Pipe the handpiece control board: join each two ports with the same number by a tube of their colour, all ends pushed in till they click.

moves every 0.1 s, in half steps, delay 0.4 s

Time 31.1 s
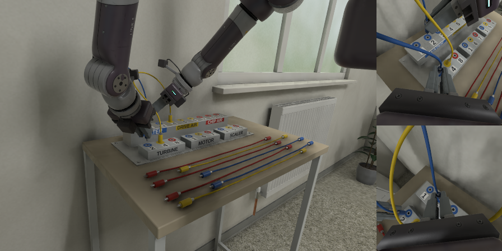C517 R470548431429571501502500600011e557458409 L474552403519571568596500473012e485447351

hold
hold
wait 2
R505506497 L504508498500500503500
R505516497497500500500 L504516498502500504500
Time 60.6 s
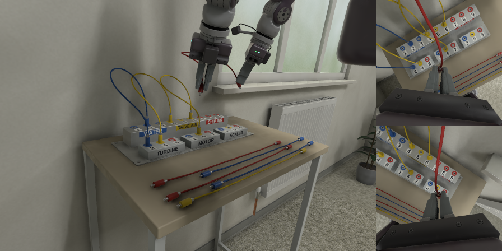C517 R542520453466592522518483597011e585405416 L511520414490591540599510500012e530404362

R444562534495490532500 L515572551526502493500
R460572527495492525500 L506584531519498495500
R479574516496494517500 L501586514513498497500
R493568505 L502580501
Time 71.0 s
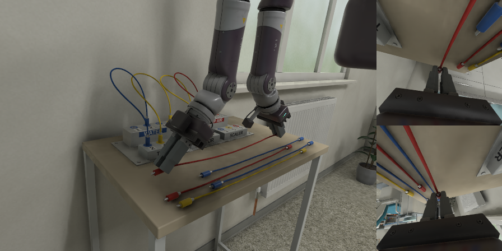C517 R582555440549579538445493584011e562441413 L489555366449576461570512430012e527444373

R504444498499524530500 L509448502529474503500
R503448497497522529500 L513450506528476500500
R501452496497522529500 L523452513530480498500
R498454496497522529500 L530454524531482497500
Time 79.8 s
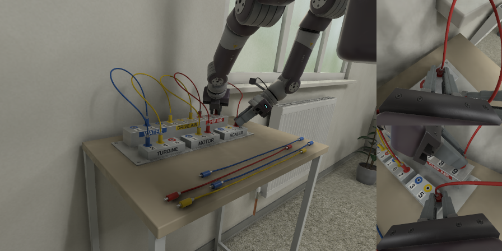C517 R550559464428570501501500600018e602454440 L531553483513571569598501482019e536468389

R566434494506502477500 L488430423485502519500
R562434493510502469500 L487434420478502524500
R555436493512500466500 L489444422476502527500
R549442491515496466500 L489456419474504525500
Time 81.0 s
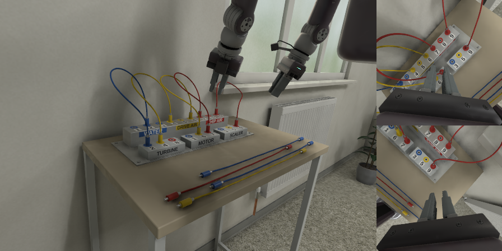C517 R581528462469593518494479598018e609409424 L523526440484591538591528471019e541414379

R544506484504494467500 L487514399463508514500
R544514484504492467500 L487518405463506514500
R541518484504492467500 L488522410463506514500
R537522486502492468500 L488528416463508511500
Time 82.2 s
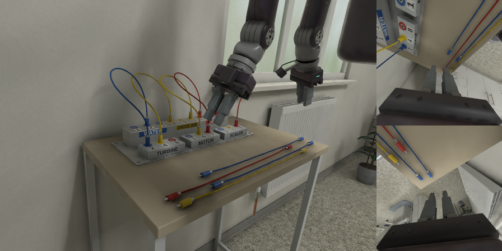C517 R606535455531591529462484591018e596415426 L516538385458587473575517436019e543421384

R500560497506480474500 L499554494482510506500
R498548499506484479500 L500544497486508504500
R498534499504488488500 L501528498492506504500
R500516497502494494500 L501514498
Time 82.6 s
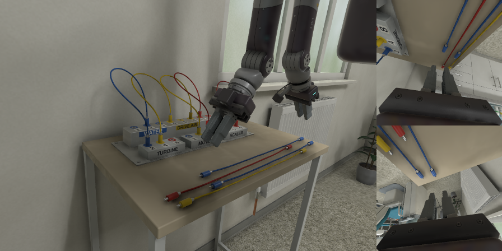C517 R608548455548580535447494585018e585432428 L515549380451577460569506428019e546437389

hold
hold
R498498499
hold
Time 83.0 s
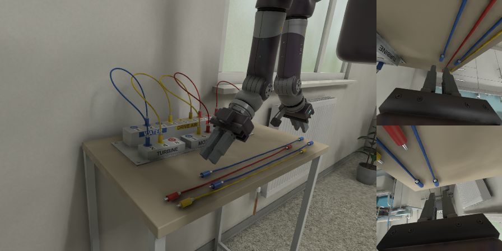C517 R608559455555571544437500578018e579449426 L515559380445570454564500423019e548451391

hold
hold
L500498497
hold
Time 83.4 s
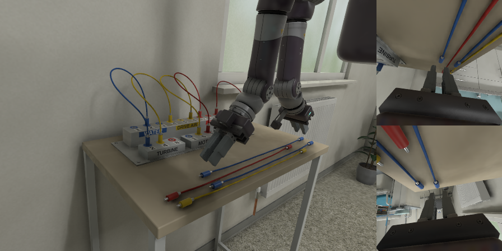C517 R608559455555570545437500578018e578450426 L515559380445570455564500423019e549451391

L499498502
hold
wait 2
R501508496 L501508496
R502518494 L501520496498502499500
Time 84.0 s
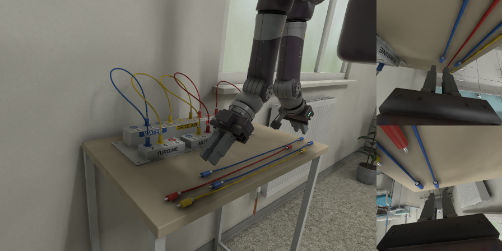C517 R608559455555570545437500578018e578450426 L515559380445570455564500423019e548451391

R501526496500500503500 L501528496
R501530496 L501530496501502498500
R501524496 L501524496
R501514496500498500500 L500514497
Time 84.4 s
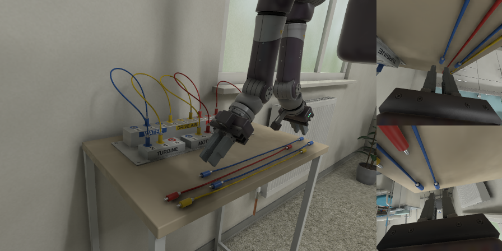C517 R609561454555570545437500578018e578451426 L515561380445570455564500423019e548452391

L500506497
R500500497
hold
R500498497500500500482 L501500498500500500482
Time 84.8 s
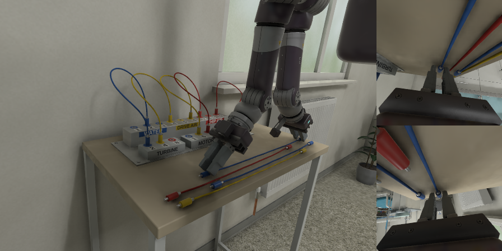C517 R609567454555571545437500577018e579457426 L515567379445571455563499422019e548458391

hold
hold
hold
hold
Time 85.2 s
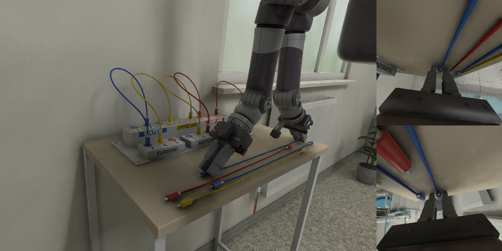C517 R609567454555571545436500577018e578457426 L515567380445571455563500422012e549459391

hold
R501484498501506506500 L500486497504498498500
R501468498500510510500 L501470496507494498500
R503446497500518516500 L501448496513490497500
R504430495501524518500 L501432496515486497500
R504426495501528521500 L501430496518482497500
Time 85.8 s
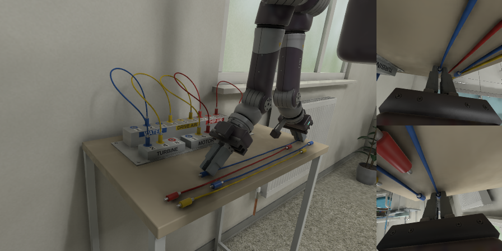C517 R609567454554571545437500577011e579455426 L515567380445571456563500422012e548457391

R504432495501528524500 L499436494520482498500
R504440495503528525500 L501442496521482496500
R501444496503528525500 L501446496522480495500
R501448496501528524500 L501450496522480495500
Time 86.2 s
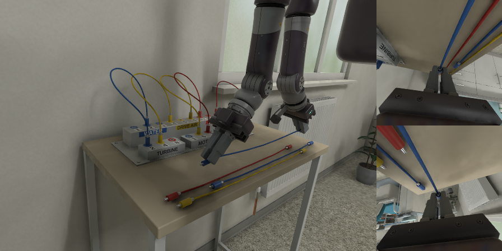C517 R609555454551578537449492586011e584438428 L515555380450577459569506428012e546441390

R501450493503528525500 L501452496522480495500
R498452490503526525500 L501454496522480495500
R493454489501524527500 L501456498523480493500
R486454486500524528500 L503458500525478492500
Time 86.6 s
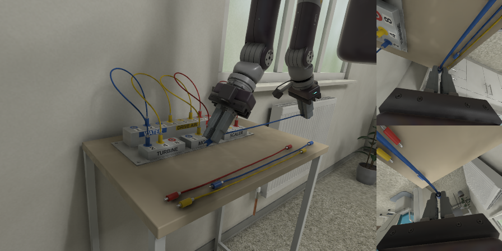C517 R609543453543585530467484593011e590425428 L516544379457583465577514438012e543428386

R478456482500520528500 L502460501526478490500
R470460480500516528500 L497462507528478491500
R462466480497514529500 L493464515528478491500
R454470481497508529500 L490470522529478490500
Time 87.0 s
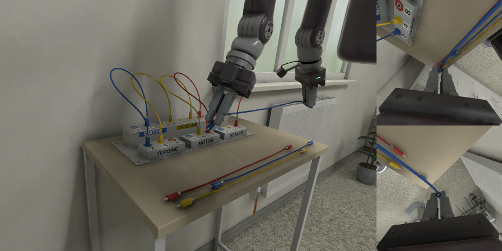C517 R608532451528593523492478597011e600409424 L516533379467591477587521456012e539411377

R443474485497504529500 L483474530529478490500
R434478486497500529500 L479478539530480491500
R426482486496498530500 L473480550532482492500
R418486490496494530500 L466484558532484492500
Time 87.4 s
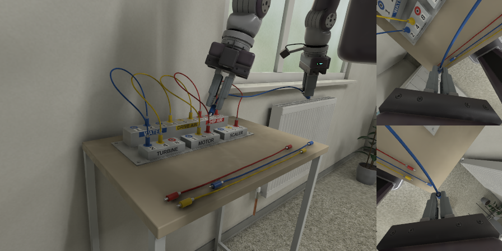C517 R602525448513597521507478597011e603402419 L516526381475596489594522473012e536404370

R410490494495492532500 L459486567533486491500
R401496495493488531500 L452492575533490491500
R396502498495486532500 L449498582535492492500
R395510503494484533500e472536521 L445504587535494492500
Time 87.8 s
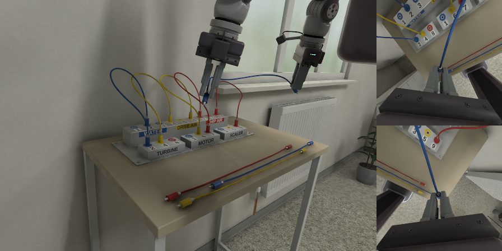C517 R586520445490598518512483598011e603398414 L510521392483598511598518495012e530399363

R398514505494484533500e469542532 L444508586535498492500
R403524509495484535500e467552538 L442516587533502494500
R409534511495486535500e471570536 L441524586535506495500e471536513
R419544514495488535500 L446536580535508495500
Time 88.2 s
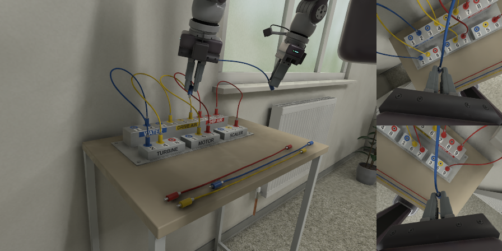C517 R567519444470595513508489599011e599400415 L501520406487594530599512505012e524403363

R432556517494488533500 L451548571533510494500
R451570517495492529500 L460558555528510497500
R470580515495496522500 L471566539523510498500
R485580509497498513500 L484568523514506499500
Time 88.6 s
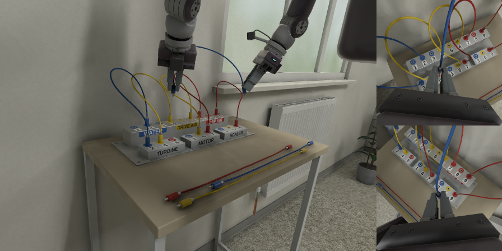C517 R546525446448585504499495600011e593411422 L489523425492585552600505507012e513414367

R495574503499500507500 L495562509
R500556500 L501548498503500500500
R504538498 L503530497
R504520498 L503514497
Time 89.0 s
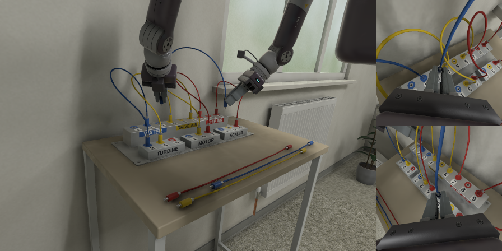C517 R534539450432573496493499600011e589433431 L479536437500573568600500500012e504435370

R503506497500500500500
hold
hold
hold
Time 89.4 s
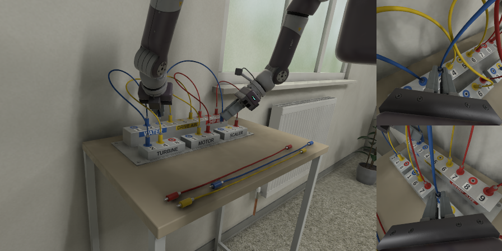C517 R534552450429571495493500600011e589447433 L478547439501571571600499499012e502447371

hold
hold
hold
hold
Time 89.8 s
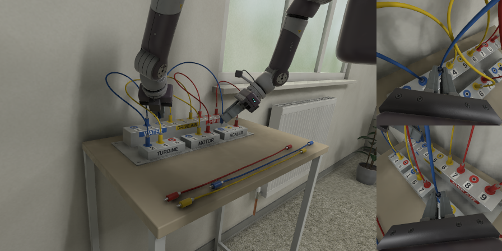C517 R534553450429571495493500600011e589447433 L478547439501571571600499499012e502447371

hold
L503498500
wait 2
L503498497
hold
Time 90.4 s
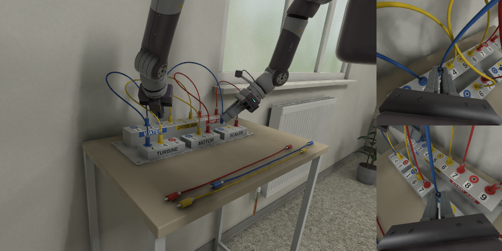C517 R534553450429571495493500600011e589447433 L478547439501571571600499499012e502447371

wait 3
R501510498499500502500 L498504499502500504500
R501520498497500500500 L496510499503500505500
R501518498 L498514499
R501512498 L501514496499500502500
R501506498 L502516494497500500500
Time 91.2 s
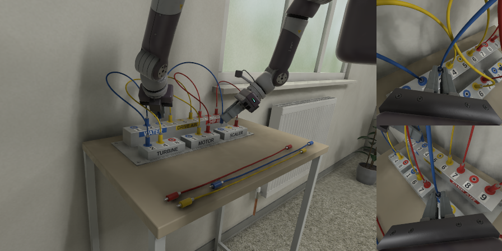C517 R534553450429571495493500600011e589447433 L479547439501571571600499499012e502447371

R500504500 L503522493496500499500
R499506502 L506534489491500498500
L507544485488500498500
L507540488
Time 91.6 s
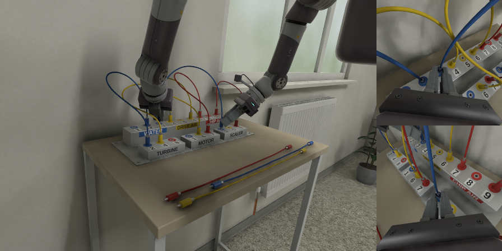C517 R534557450429570494493501600011e589451434 L478550439500570571600502498012e502451371

R499506502 L507534488
R501512498499500494500 L503520493494498498500
R504522495499500492500 L500504500498500499500
R506530492499502492500 L499502502500500500500
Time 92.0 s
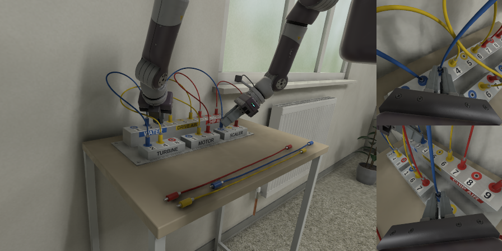C517 R534557450429570494493501600011e588452434 L478552439500570571600502498012e502453371

R509536492499502489500 L497502503
R508536491
R506530492499500492500 L499502502
R504514495498500496500 L500500500
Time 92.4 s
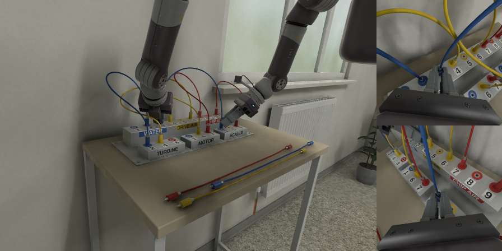C517 R534558450429570494492501600011e589452434 L478552439500570572600502498012e502453371

R500500497498500499500 L500498500
R500498497500500500500 L501496498
hold
hold
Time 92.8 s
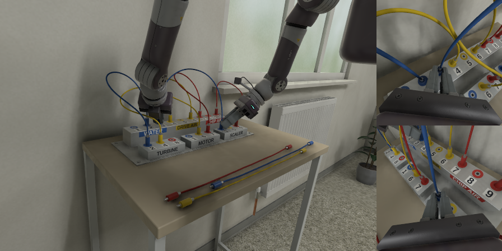C517 R534559450429570495493501600011e588453434 L478552439500570572600502498012e502453371

hold
hold
R501498498500500500510 L501496498500500500510
R501498498500500500507 L501496498500500500507
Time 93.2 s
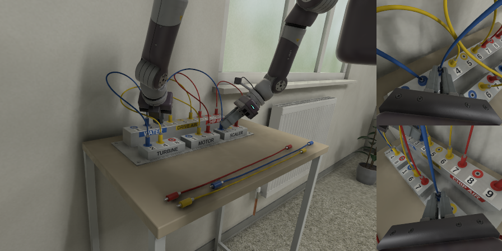C517 R534559450429570494493501600011e589453434 L478552439500570571600502498012e502452371

hold
hold
R501496498 L502496494
R506492499 L502490488
R518482499 L508480478
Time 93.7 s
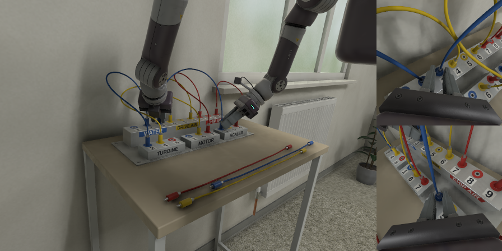C517 R534559450429571494493501600018e589453434 L478552439500570571600502498022e502452371

R534468499 L517466463
R550452499501500496500 L532452451496502502500
R566438502503504490500 L547444442490504502500
R573428502505506481500 L554440436481506505500
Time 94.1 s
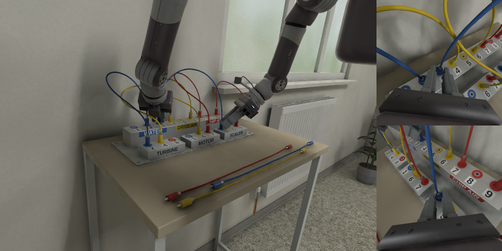C517 R534558450429571494493501600018e589452434 L478551438500570571600502498019e502451370

R573426502509506474500 L551438433472510509500
R567430497511504470500 L540442432468510510500
R554438490514502467500 L528452430469510513500
R546448481513498464500 L518462427467510515500
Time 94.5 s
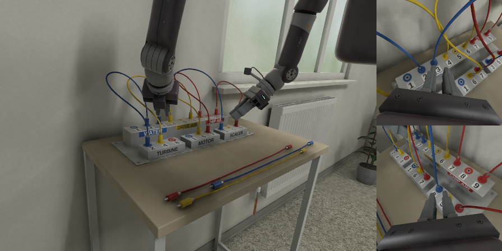C517 R546546451433574497495499600018e597434434 L485540427499574568600504497019e505431366

R541456474513494464500 L509472422466508516500
R541466472513492464500 L507482415465506515500
R544476468511492465500 L508490411463506514500
R545486467511492465500 L509496409464506512500
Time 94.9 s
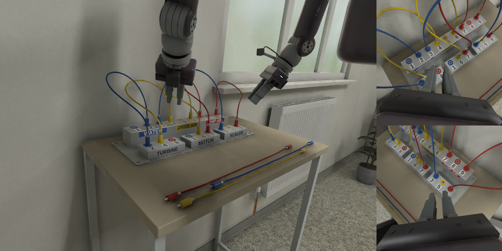C517 R560532450451587506497491600018e599415425 L493529412496586550599512489019e513413362

R545494470509492464500 L507502408464506512500
R544502468506490464500 L506510410463508511500
R541508469506488464500 L505516414461508510500
R538516472506488464500 L506520420462508508500
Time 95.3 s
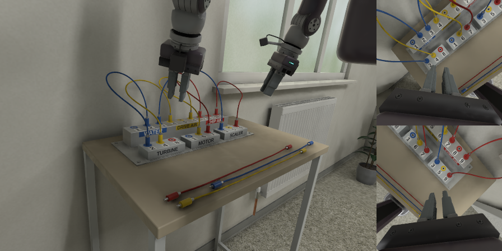C517 R567526445470595512489484598018e598406418 L494525397489595530597518481019e517407359

R537520473505488465500 L508524424462510508500
R534524476505488465500 L507528431462512508500
R530530478503486464500 L503530438465512508500
R525534482504484467500 L502534447465514508500
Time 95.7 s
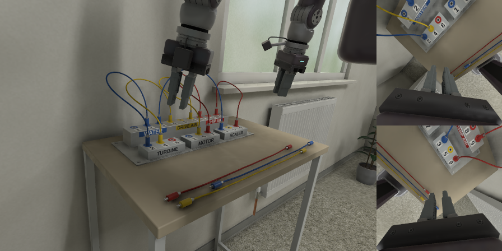C517 R577526439495598517478482596018e593403414 L495527378482598506594519472019e520405357

R521538484505484468500 L502536456467518506500
R519542487505484468500 L503540464468518508500
R513546490507484469500 L501542473471520510500
R511550493508482471500 L502546481471522510500
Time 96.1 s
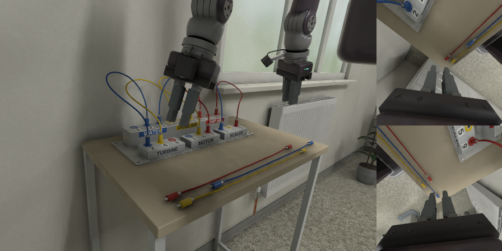C517 R585533434521595521463488592018e581411413 L496534362475595479590514458019e520414363

R507552495508482471500 L502548488474524510500
R503556497510484472500 L501550493476524511500
R500560497512484476500 L500552497477524512500
R500552497509486482500 L500548500483522512500
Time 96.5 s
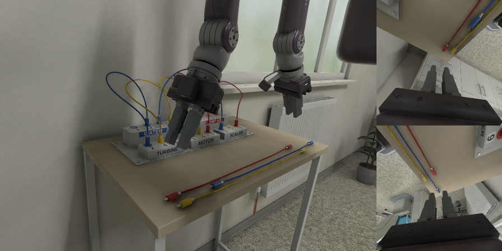C517 R588542432540587529449494586018e569426410 L496544355466586462582507443019e521428371

R501538498507490488500 L502534501488516508500
R501522498505494494500 L503520500493510505500
Re503516490 Le509512495
hold
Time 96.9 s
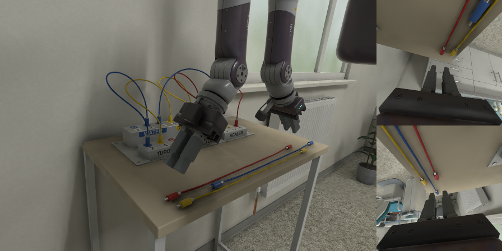C517 R588555431552575541438500579018e561445405 L496555354452574454570501429019e527445378

hold
R501500498500500500500
hold
hold
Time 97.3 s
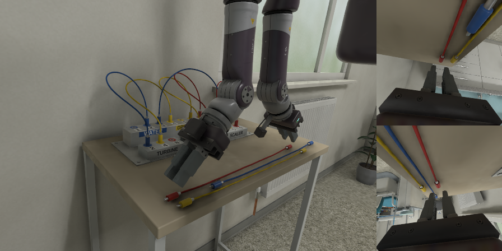C517 R588559432554571545436500577018e560449404 L496559354446570454565500424019e529449378

hold
R501508498500498500500 L504508498
R501518498 L504520498
R501528498502498501500 L503528500500502500500
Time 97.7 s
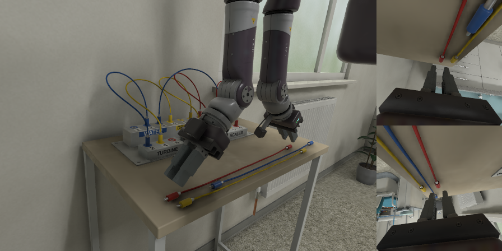C517 R588559431554571545436500577018e560449404 L496559354446571454565500424019e529449378

R500530500502498501500 L503530500
R500524500 L504524498
R501516498 L501514498
L501506498
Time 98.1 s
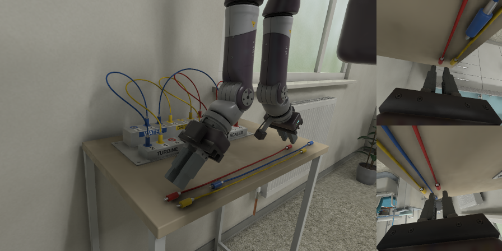C517 R588561431554571546435500576018e560452403 L496561354446571454565500424019e529452378

hold
hold
R501500498500500500482 L503500500500500500481
hold
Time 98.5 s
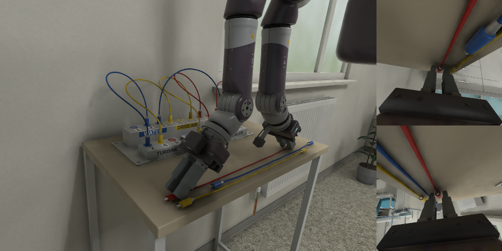C517 R588567432554570547434500576018e560457403 L496567354446571454565500424019e529457379

hold
L501500498
hold
hold
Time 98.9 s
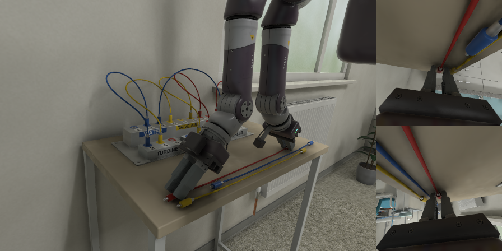C517 R588567431554570547434500575011e560457403 L496567354446570454565500424014e529457379

R501486498499504504500 L501486498504496498500
R501470498500508510500 L503468497508488496500
R504448498500516513500 L503446497514480496500
R505432497502524517500 L504430495518474497500
R505430497501526521500 L504428495521472496500
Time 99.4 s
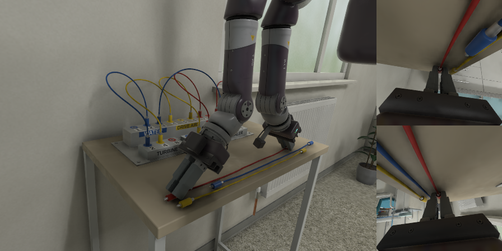C517 R588566431553571546435499576011e560456403 L496566354447571454566501425012e529456378

R505436497501526521500 L504436495522470495500
R504442498501528521500 L503442497522470495500
R503448497501528521500 L503446497524470496500
R503452497500526523500 L504450498524470496500
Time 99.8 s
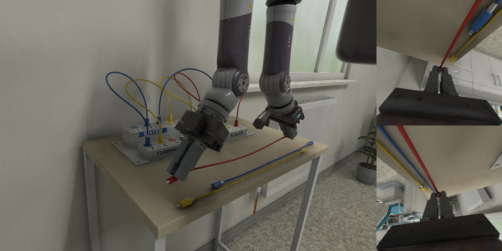C517 R588555431550577540446492584011e562444406 L497555354455578456576507435012e526443376

R504452495500526523500 L504452498524472496500
R504454495500526523500 L506454499525472495500
R501456496501526524500 L509456502525472495500
R497458495501526524500 L509458505527474496500
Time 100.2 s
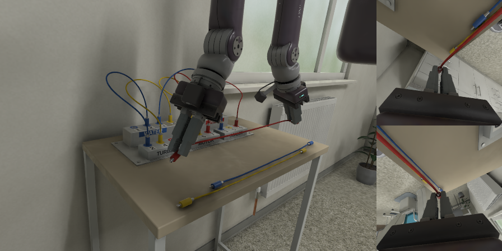C517 R588543430543585530465485593011e569427409 L497542354468587462589514456012e522426369

R492458494500526526500 L512460507527476496500
R487460497500526528500 L514462514528478494500
R480464502499524530500 L512464523531480494500
R471468510499522530500 L510468532531484494500
